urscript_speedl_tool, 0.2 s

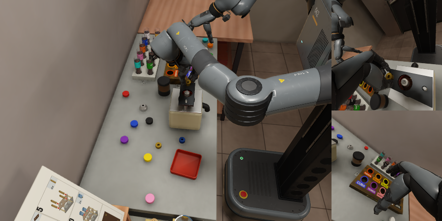R 135 646 968, 0 100 0, -99 0 17, 96, tips 17 -13 122, 29 106 123, 6 107 125, -18 107 121. L 75 659 713, 0 100 -1, -78 -1 -62, 25, tips 16 -26 124, 25 -67 124, 6 -67 124, -13 -40 67. Base. Camera 1642, -2 76 65, 100 2 0

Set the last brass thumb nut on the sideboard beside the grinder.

speedl(in_tool([0.000, 0.000, 0.000, 0.00, 0.00, 0.00]), a=5) # right
rq_move(0) # right
set_thumb([0.000, 0.000, 0.000]) # right
set_index([0.000, 0.000, 0.000]) # right
set_middle([0.000, 0.000, 0.000]) # right
set_ring([0.000, 0.000, 0.000]) # right
speedl(in_tool([-0.002, 0.004, 0.005, -0.03, -0.01, 1.92]), a=5) # left
rq_move(189) # left
set_thumb([0.000, 0.000, 0.000]) # left
set_index([0.000, 0.000, 0.000]) # left
set_middle([0.000, 0.000, 0.000]) # left
set_ring([0.000, 0.000, 0.000]) # left
set_base([0.000, 0.000, 0.00])
